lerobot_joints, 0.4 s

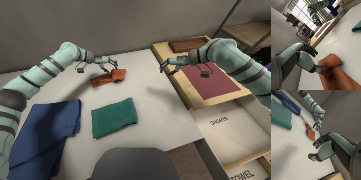R joints 58 67 -31 107 121 -66 -11, 537 -156 892, 9 25 -96, 31 91 26, 30, tips 12 18 104, 18 61 105, 3 61 105. L joints 67 56 -43 81 136 -65 -41, 610 141 841, 8 -36 -93, -19 91 -37, 44, tips 13 -11 104, 18 -68 105, 3 -68 105. Torso joints 140. Base. Head 0 42. Camera 214 0 1232, 54 0 -84, 0 -100 0
{"right_j1.pos": 58.2, "right_j2.pos": 66.7, "right_j3.pos": -31.1, "right_j4.pos": 107.2, "right_j5.pos": 120.8, "right_j6.pos": -66.4, "right_j7.pos": -11.4, "right_grip.pos": 37, "right_thumb_x.pos": 12.5, "right_thumb_y.pos": 18.2, "right_thumb_z.pos": 104.4, "right_index_x.pos": 18.1, "right_index_y.pos": 60.6, "right_index_z.pos": 105.2, "right_middle_x.pos": 3.3, "right_middle_y.pos": 60.9, "right_middle_z.pos": 105.4, "left_j1.pos": 66.6, "left_j2.pos": 56.1, "left_j3.pos": -43.5, "left_j4.pos": 80.9, "left_j5.pos": 136.4, "left_j6.pos": -65.2, "left_j7.pos": -41.4, "left_grip.pos": 55, "left_thumb_x.pos": 12.9, "left_thumb_y.pos": -10.9, "left_thumb_z.pos": 104.3, "left_index_x.pos": 17.8, "left_index_y.pos": -67.7, "left_index_z.pos": 105.2, "left_middle_x.pos": 3.3, "left_middle_y.pos": -67.6, "left_middle_z.pos": 105.4, "t1.pos": 139.8, "forward.pos": 0.0, "left.pos": 0.0, "turn_left.pos": 0.0, "pan.pos": -0.1, "tilt.pos": 41.9}

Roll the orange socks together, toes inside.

{"right_j1.pos": 58.2, "right_j2.pos": 66.7, "right_j3.pos": -31.0, "right_j4.pos": 107.2, "right_j5.pos": 120.8, "right_j6.pos": -66.4, "right_j7.pos": -11.4, "right_grip.pos": 37, "right_thumb_x.pos": 12.3, "right_thumb_y.pos": 18.3, "right_thumb_z.pos": 104.4, "right_index_x.pos": 18.1, "right_index_y.pos": 60.6, "right_index_z.pos": 105.2, "right_middle_x.pos": 3.4, "right_middle_y.pos": 60.8, "right_middle_z.pos": 105.4, "left_j1.pos": 76.0, "left_j2.pos": 54.9, "left_j3.pos": -49.8, "left_j4.pos": 77.4, "left_j5.pos": 134.4, "left_j6.pos": -74.4, "left_j7.pos": -34.3, "left_grip.pos": 54, "left_thumb_x.pos": 12.9, "left_thumb_y.pos": -11.1, "left_thumb_z.pos": 104.3, "left_index_x.pos": 17.3, "left_index_y.pos": -68.4, "left_index_z.pos": 105.5, "left_middle_x.pos": 3.6, "left_middle_y.pos": -68.3, "left_middle_z.pos": 105.3, "t1.pos": 139.8, "forward.pos": 0.0, "left.pos": -0.1, "turn_left.pos": 0.0, "pan.pos": -0.1, "tilt.pos": 41.9}
